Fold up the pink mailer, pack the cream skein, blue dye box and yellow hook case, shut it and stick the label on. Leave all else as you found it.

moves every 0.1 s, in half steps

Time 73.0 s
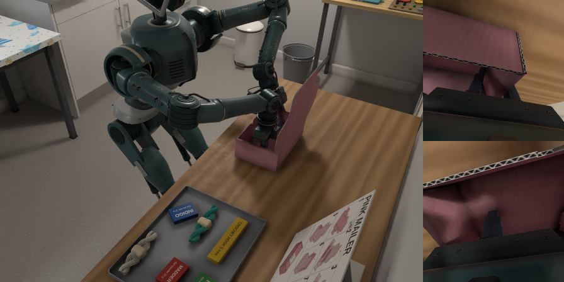C540 R541726497500600499552501585000e477656462 L563719533539589476553500585034e560634609

L507514503500500500490
R500518500 L506510506500502500490
L507508508499502503490
L508508509501500502490
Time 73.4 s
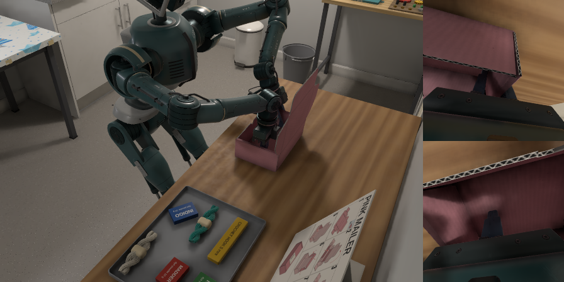C540 R541726497500600499552501585000e477656462 L563719534538589474554502584025e560635611

L509508511503500501490
L509508511504500500490
L508510509504500500490
L508510509
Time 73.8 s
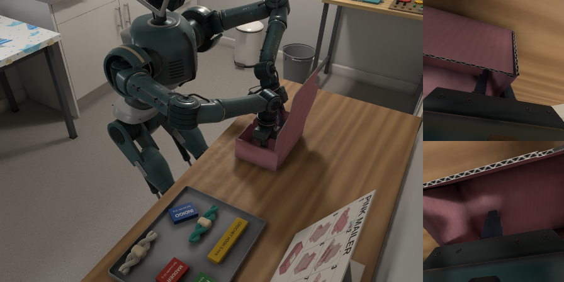C540 R541726497500600499552501585000e477656462 L563719534537589473554503584023e560635613

hold
hold
L508510509506500499490
hold
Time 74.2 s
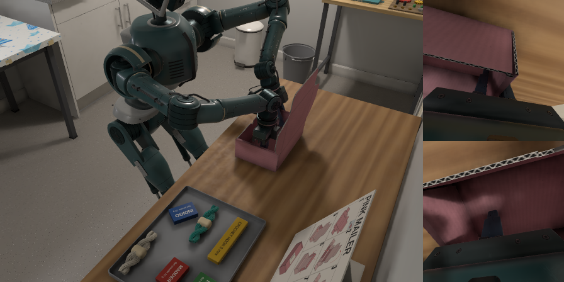C540 R541726497500600499552501585000e477656462 L563719534537589473554503584022e560635613

hold
hold
hold
L508504509
L508500509
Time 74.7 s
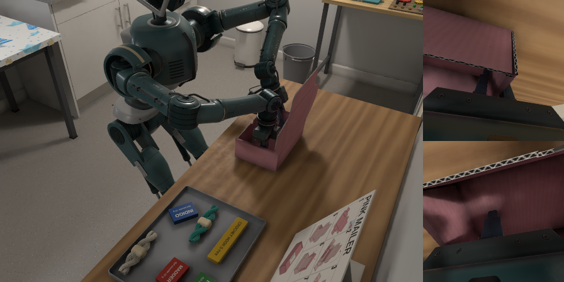C540 R541726497500600499552501585000e477656462 L564719534537589473554503584020e560635613

L507498508
L506498506506500499491
L505500504504500500491
L504500502503500498492
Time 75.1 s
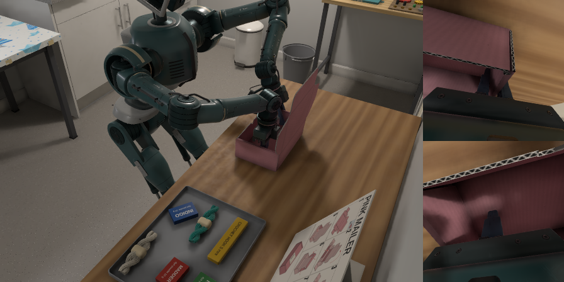C540 R541726497500600499552501585000e477656462 L564719535537589475553502585015e560635614

L503500501503500498493
L503500501503500498493
L503500501502500499494
L502500499502500499494
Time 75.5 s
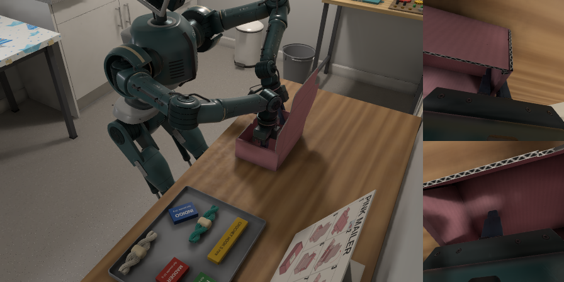C540 R541726497500600499552501585000e477656462 L564718535537589475553501585011e560635614

L502500499502500499495
L501500497502500499495
L501500497500502500495
L501500497500502500495
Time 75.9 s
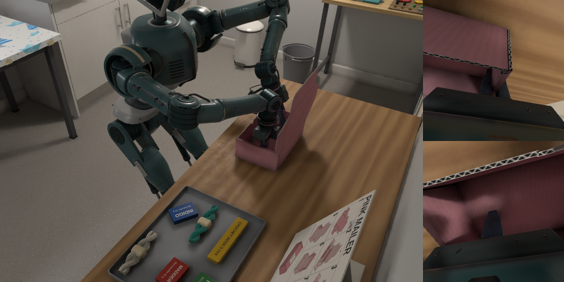C540 R541726497500600499552501585000e477656462 L564718536538589476553500585009e560635613

Le498494497
hold
hold
L503508498494500490507
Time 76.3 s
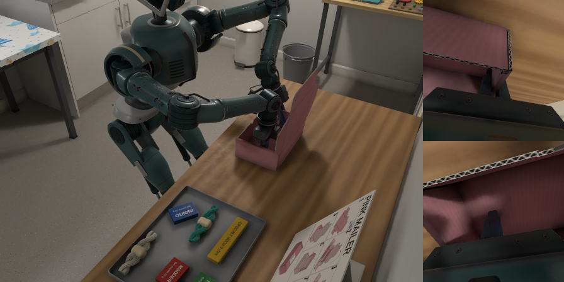C540 R541726497500600499552501585000e477656462 L564718536539589476553500585009e560634613

L504514500491500482500
L503524501494500483507
L499532503502500492500
L499532503505500497500
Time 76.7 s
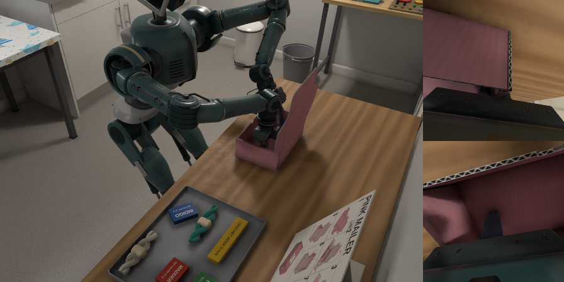C540 R541726497500600499552501585000e477656462 L565720535547584472553498585010e560636611

L500528504508500498500e503520486
L500534504513500495507e504526476
R499518498501500502500 L501540506517498490500e503528463
L501544506517496490507
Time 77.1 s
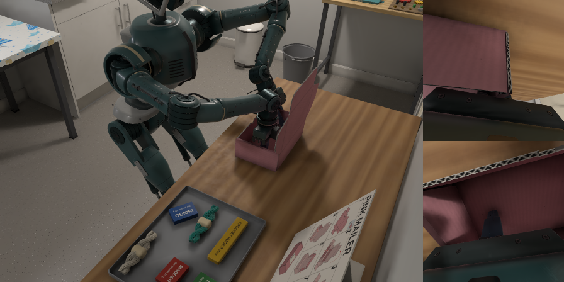C540 R541726497500600499552501585000e477656462 L565721536548584475555493583012e561638610

L501548506515494491507
L501548506514494492507
L502546503509494492516
L502546503
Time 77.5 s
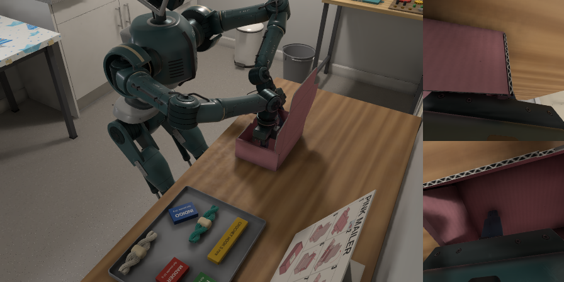C540 R541726497500600499552501585000e477656462 L565722536549585479555488583028e561638608

hold
hold
L503536501
L502504499498494492500
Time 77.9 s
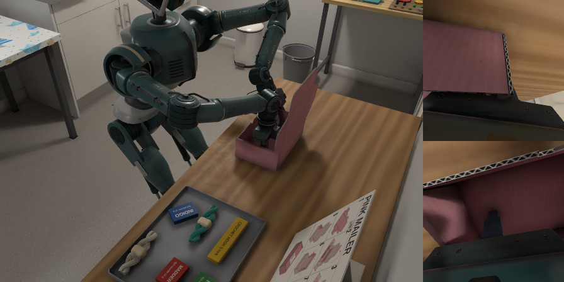C540 R541726497500600499552501585000e477656462 L565722536548586481555488583030e561638608

L501468497493494497500
L500444500493494504500
L497438502499496514500e491462531
L493446504504496523500
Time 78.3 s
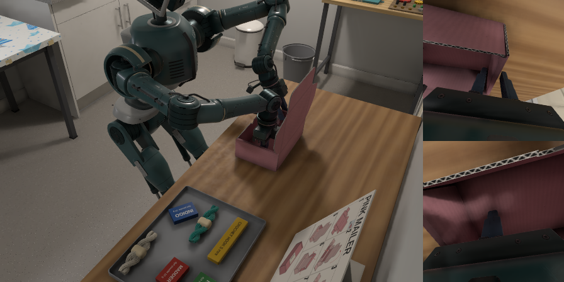C540 R541726497500600499552501585000e477656462 L564711536541589480553494584030e560633613

L492450502507498526500
L490452503509498530500
L490456503510498529500
L494474501506500517500
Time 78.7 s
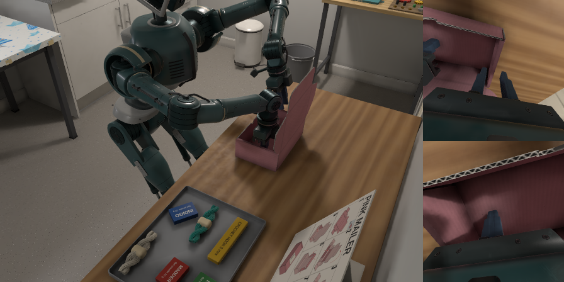C540 R541726497500600499552501585000e477656462 L561701537523596486553500585030e559630617

L498492501
hold
hold
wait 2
L501504497
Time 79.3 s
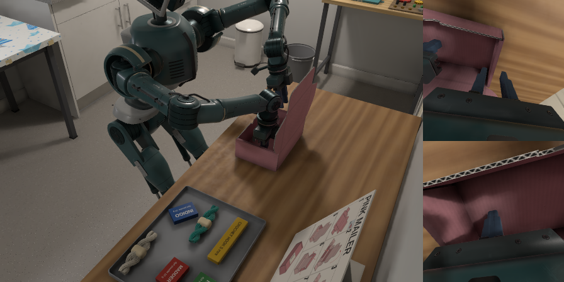C540 R541726497500600499552501585000e477656462 L561700538522597486553500585030e558630618

hold
L503504498
hold
hold
hold
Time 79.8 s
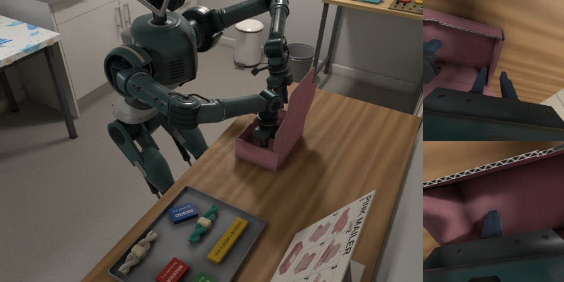C540 R541726497500600499552501585000e477656462 L561701537522597486553500585030e559630617

L527480519499500510470
L553456538496502521500
L567446549496502524500e498508567
L566448544496502524500e497506549
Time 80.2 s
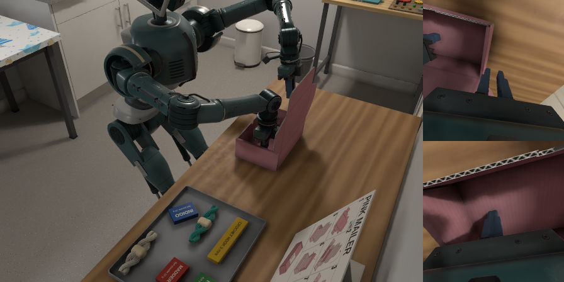C540 R541726497500600499552501585000e477656462 L570693544511598484553508584012e559631627

L573450528496502524500
L578454509496502524500
L579462483496502524500
L573470463497502523500
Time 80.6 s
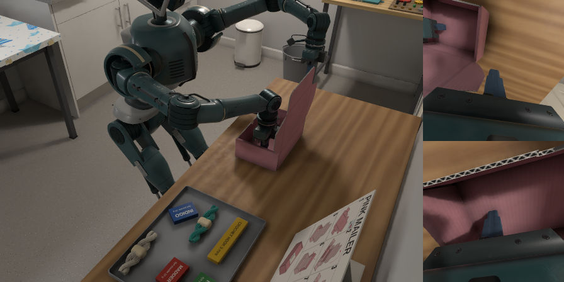C540 R541726497500600499552501585000e477656462 L586683546493598480552520583000e560634626

L549486468499502514500
L520498486
hold
hold
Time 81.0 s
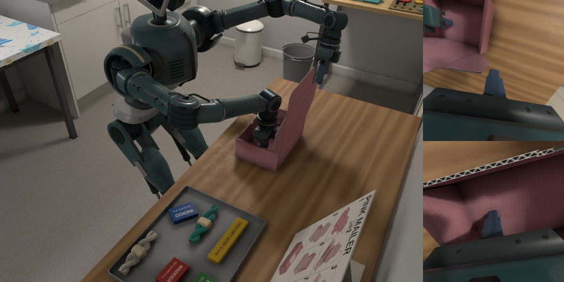C540 R541726497500600499552501585000e477656462 L591680543487597480552524582000e560635617

L498500492
L493500485
L492500484
L495502487
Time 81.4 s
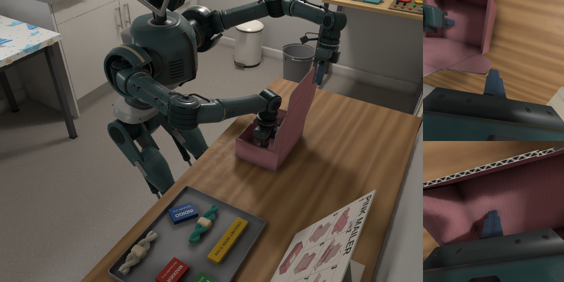C540 R541726497500600499552501585000e477656462 L590680540487597480552524582000e560635616

L495502491
L495502499
L489502502498500501500e497492514
L481502504
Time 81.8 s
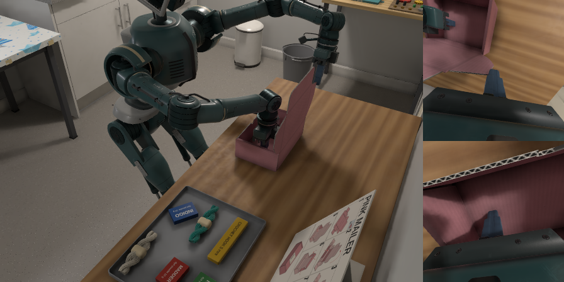C540 R541726497500600499552501585000e477656462 L589680540487597480551524582000e560634617

L474502507
L468500505500500500500
L462500502
L455500499
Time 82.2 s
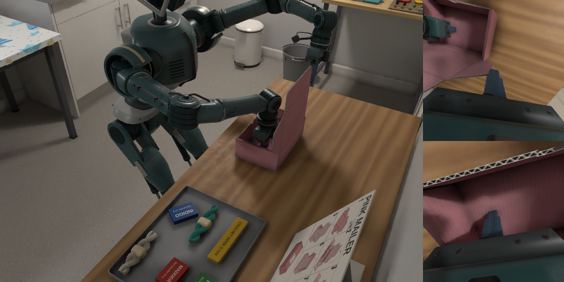C540 R541726497500600499552501585000e477656462 L583680543488597480551523583000e560633622

L450500490
L450498483
L451500476
L453500468e496488486
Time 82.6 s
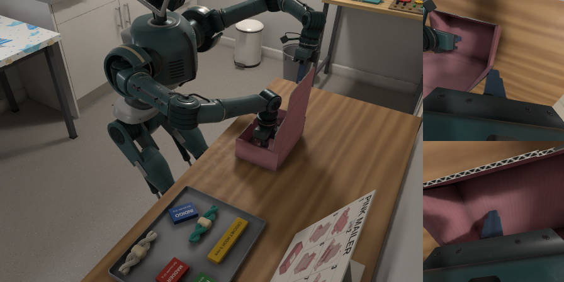C540 R541726497500600499553501585000e477656462 L572680540488597480551524583000e559632623

L459500459e496486474
L467502457e497488467
L481502469e499496475
hold
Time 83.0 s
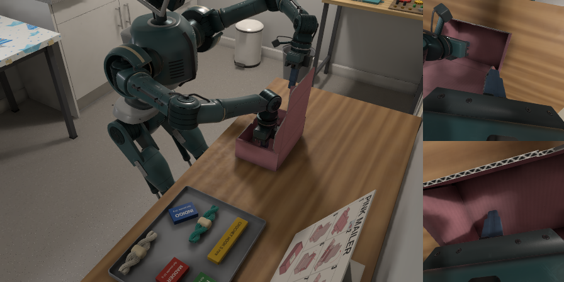C540 R541726497500600499553501585000e477656462 L565680533488597480551524582000e558629618

L510500513
L524500532
L535502539
L542502535
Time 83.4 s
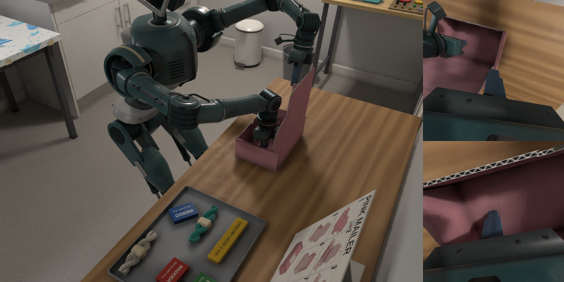C540 R541726497500600499553501585000e477656462 L569680538488597479551524582000e559631622

L548502529
L549504527
L533504515
hold
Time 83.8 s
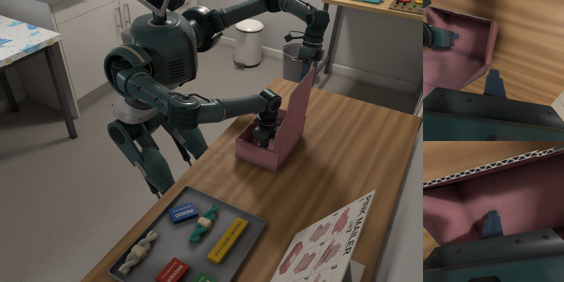C540 R541726497500600499553501585000e477656462 L577680544487597479551524582000e559633625

hold
L502502499
R497512499 L503502505
R496474500 L501504532501500497500e493494535
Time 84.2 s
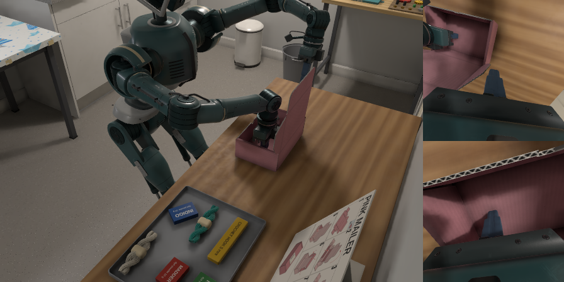C540 R541726497500600499553501585000e477656462 L578680544488597479551524582000e559633626

R491430501 L495506561501500495500
R487394501 L482508571502498485500
R477394497500502500513 L476512568504498476500
R457416479500512500500 L472516561506498471500
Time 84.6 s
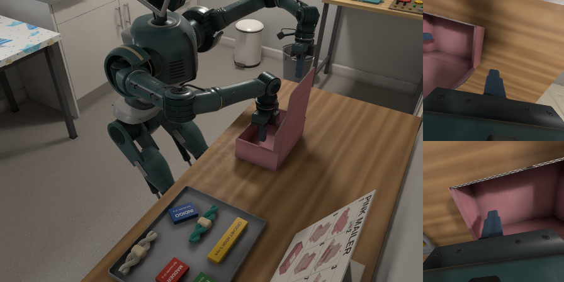C540 R538708497499600500553501585001e474647460 L575682557498598481553517583000e556633640

R437440461500522500527e436462464 L472518561508498470500
R420466448500526500500 L471516560506496471500
R413484440501528502523 L473514556506496475500
R409496438501528502500 L484510535505498485500
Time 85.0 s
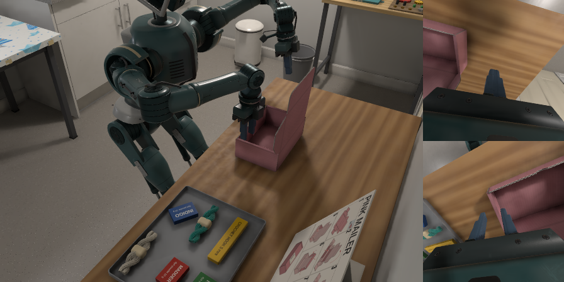C540 R522699487500600500567500574037e457643451 L569685570519597485553502585000e551634653

R412496439501528502509 L496504512503500493500
R412496439498528501500
R411496437498530501500
R413498433501530502500
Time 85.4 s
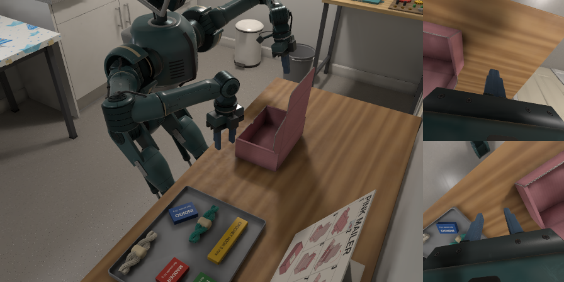C540 R503698474500600500581500558046e435645444 L568685572522596486553500585000e551635654

R419502427501530502500e399514495
R429504421499530503500
R435504415498532501500
R439506410500534500500 L500500500
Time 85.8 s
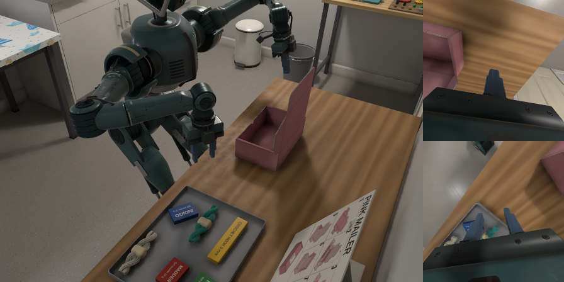C540 R487698458499600500592501538046e414649444 L568686572522597486553500585000e551635654

R443508408500534500500
R443508408499532503500
R444508407498532501500
R445510409500532500500
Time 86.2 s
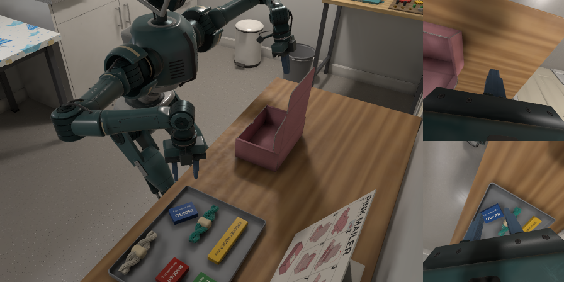C540 R475700438499600501599501515046e402654447 L568685572522597486553500585000e551635654

R444508410500532500500
R443508408498532501500
R444508407498534501500
R445508409498534501500
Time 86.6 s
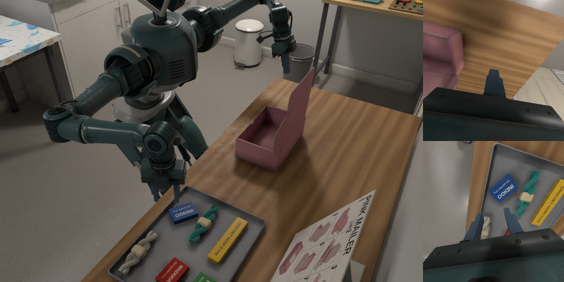C540 R463702419499600501600501490046e396656449 L568685572522597486553500585000e551635654

R445508409498532501500
R444508407500532500500
R446514411500534500500
R460540433498534501500
